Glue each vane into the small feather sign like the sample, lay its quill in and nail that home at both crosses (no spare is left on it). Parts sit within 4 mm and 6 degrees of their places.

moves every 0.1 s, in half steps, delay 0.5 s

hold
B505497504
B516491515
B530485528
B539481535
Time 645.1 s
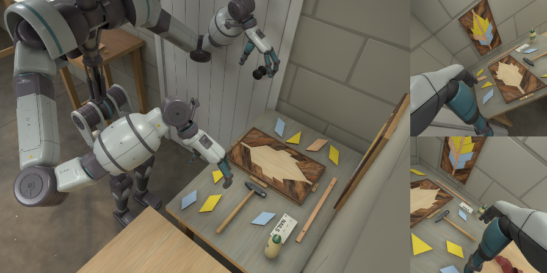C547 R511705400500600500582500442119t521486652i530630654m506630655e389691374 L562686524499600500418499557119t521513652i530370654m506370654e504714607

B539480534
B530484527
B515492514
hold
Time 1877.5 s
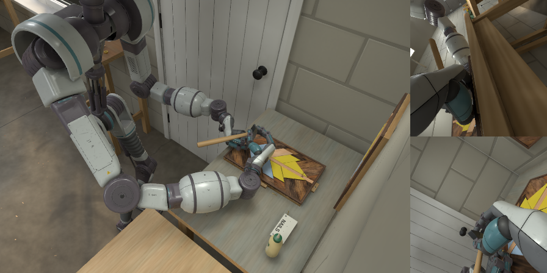C547 R560736468472492596596503528015t525540653i534575654m509577654e441722393 L559754474587508452546519587000t523450632i528436635m509445581e428751577

Lt501498500
Rt504532486 Lt501498499
Lt501498499
hold
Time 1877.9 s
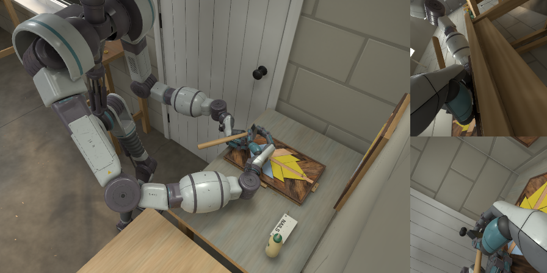C547 R560716465472493596596502528016t523541652i533576654m509579654e439714382 L560754473587508452546519587000t523450632i528436635m509445581e428751577

R499488498501500502500
R499468496499500504500
R498454494500498506500t505532486m499481491
R498456492500498506500
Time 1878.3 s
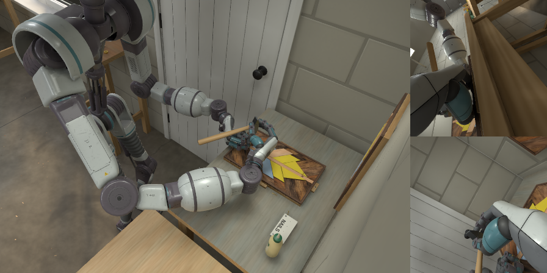C547 R560714465472493596596503528016t523541652i533575654m509579654e439714381 L559754473587508452546519587000t523449633i528436635m509445581e428751577

R498470494500500506500
hold
R502556508e503516518
R507664523t505533487e509556566
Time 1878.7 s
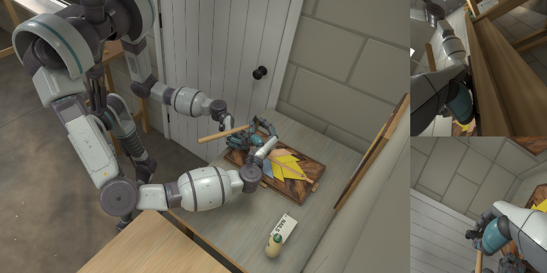C547 R560710465472493596596504528016t523541652i533575654m509579654e439712379 L560754473587508452546519587000t523449633i528436635m509445581e428751577

R506734534e516578602
R502670529e515554579
R501550510e507514525
R495436491t495534486m498484493e489476457
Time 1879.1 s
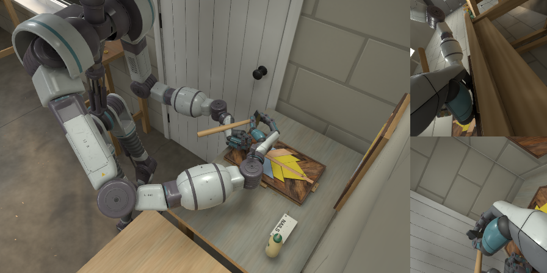C547 R559706464472492596596507528016t524541652i533575654m509578654e439711378 L559754473587508452546519587000t523449633i528436635m509445581e428751577

R493346477e481450416
R499346477e491446428
R497432490t502534486m499480492
hold
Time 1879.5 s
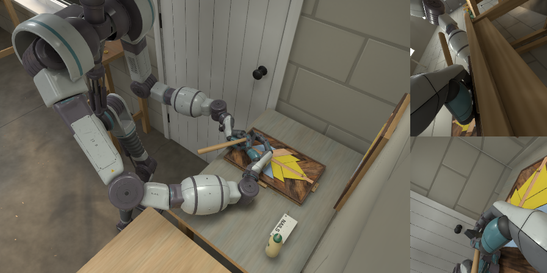C547 R561738469472491596596505529016t532540653i534576654m510577654e441721393 L559754473587508452546519587000t524449633i528436635m509445581e428751577

hold
R502494499t503534485
hold
R501500502500502500500
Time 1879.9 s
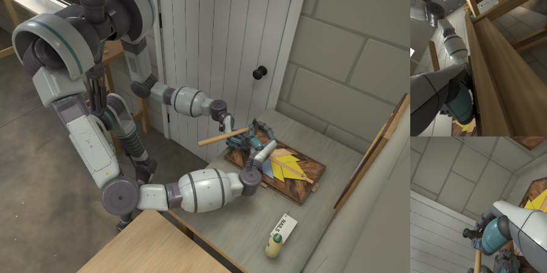C547 R560716465472493596596507528017t526540653i533575654m509580654e439713381 L559754473587508452546519587000t523449633i528436635m509445581e428751577

R502504508499510502500t504534486
R502510514499520504500
R501512518500528506500
R502512522500532506500
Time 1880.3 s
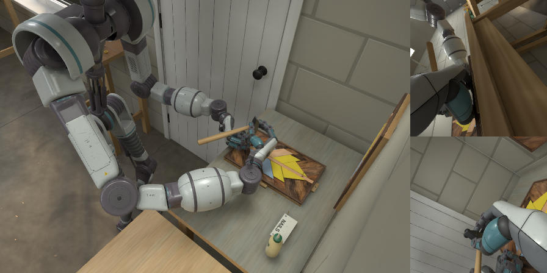C547 R560716466472492596596507528017t526540653i533576654m509580655e439713381 L559754473587508452546519587000t523449633i528436635m509445581e428751577

R505512525498534507500
R506516527498534507500e469508493
R507516529500534506500e477506492
R506514527499532504500t504534485m499481491e485500490
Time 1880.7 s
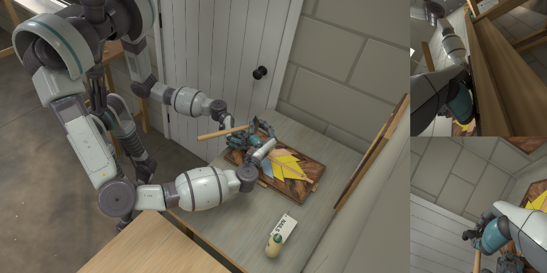C547 R560717468482492598598508519017t527540653i533576654m509579654e433716380 L560754473587508452546519587000t523449633i528436635m509445581e428751577

R505514525499532504500e494490485
R504508520499528504500
R503508518500522506500
R501506510499514504500
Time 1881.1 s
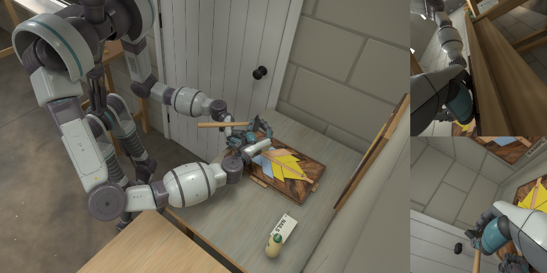C547 R563720473506493600599512494017t527540653i533576654m509579654e426719379 L560754473587508452546519587000t523449633i528436635m509445581e428751577

R501504504t504534485
hold
hold
hold
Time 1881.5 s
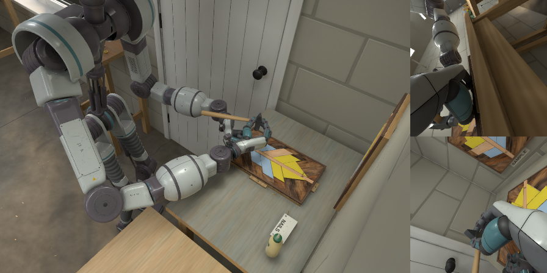C547 R564722478528494596595514473016t528540653i533576654m510578654e427716376 L560754473587508452546519587000t523449633i528436635m509445581e428751577

Rt505534486 Lt500499500i500501500
Lt500501500i500499500
hold
Lt500502500i500499500
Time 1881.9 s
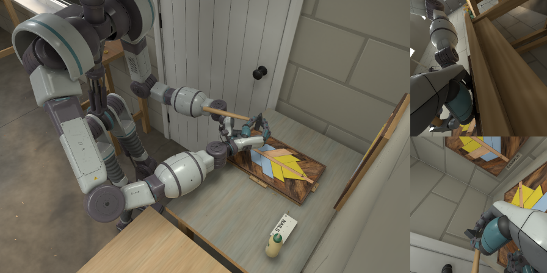C547 R565723479532495595594515469016t529540653i533576654m510578654e427715375 L560754473587508452546519587000t523449633i528436635m509445581e428751577

Lt500502500i500499500
Lt500504500i499497500
Lt501508501i499491500m500500503
Lt502514502i499487499m500501507
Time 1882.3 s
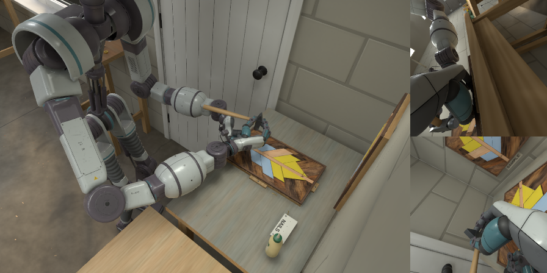C547 R565723479532495595594515469016t530540653i533576654m510577654e427715375 L560754473587508452546519587000t523450633i528435635m509445581e428751577

Lt503514502i499491500m500500507
Lt503510500i499497500m500500507
Lt504506499i500501500
R501500502 Lm500500503
hold
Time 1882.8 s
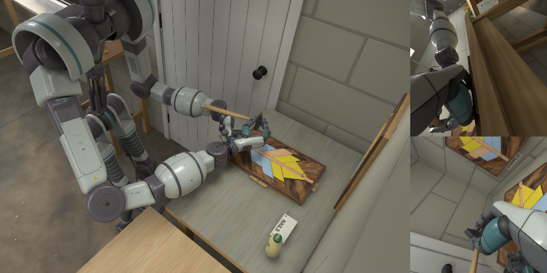C547 R565723479532495595594515469016t530540653i533576654m510577654e427715375 L559754473587508452546519587000t522455633i527428635m509445583e428751577

Lt503502501m500500501
Lt503501501
Lt504500501
hold
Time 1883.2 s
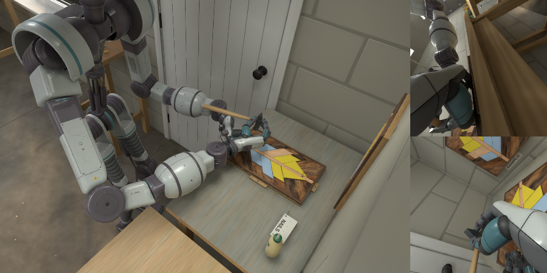C547 R565723479532495595594515469016t530540653i533576654m510577654e427715375 L559754473587508452546519587011t523465632i526423635m509446591e428751578

Lt504500500
hold
Lt503500500
hold
Lt503500501
hold
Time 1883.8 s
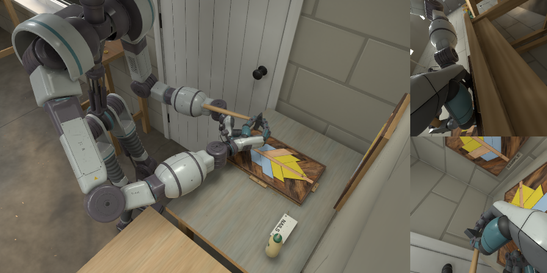C547 R565723479532495595594515469016t530540653i533576654m510577654e427715375 L560754473587508452546518587008t524463633i526423635m509446592e429751578

Rt505534486i497484494
hold
Lt504500500
L498500501
L495498504
L488496508t503499500
L479494513
L468492520
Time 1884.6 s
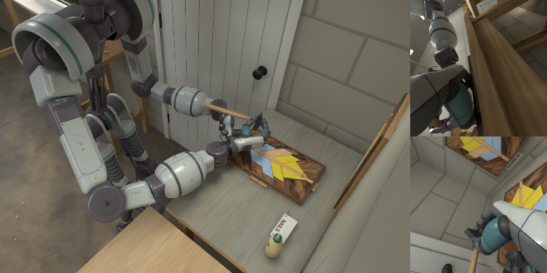C547 R565723479532495595594515469015t531540653i532576654m510576653e427715375 L560754473587508452546518587008t524463633i526423635m509446592e429751578

L462490526t501500500
L460490528
L462492528t500501500
L476496518t498500500
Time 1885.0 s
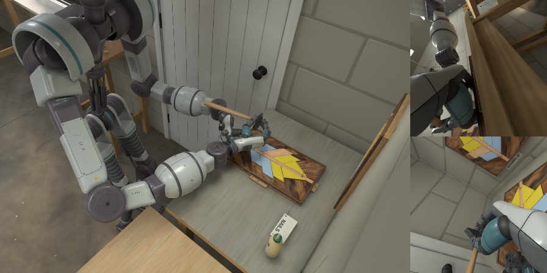C547 R565723479532495595594515469015t532540653i532576654m510576653e427715375 L558753474587508452546518587007t525462633i526423635m509446592e427751580

Lt498499500
Rt502533486 L500500500
Lt499499500
hold
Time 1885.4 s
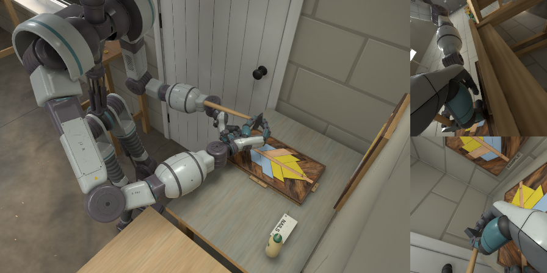C547 R565723479532495595594515469015t532540653i532576654m510576653e427715375 L550751480587508452546519587007t527461633i526423635m509446592e418749584

R498498494502492501500
R499496490502482501500
R501496483502472499500
R503496480504466499500
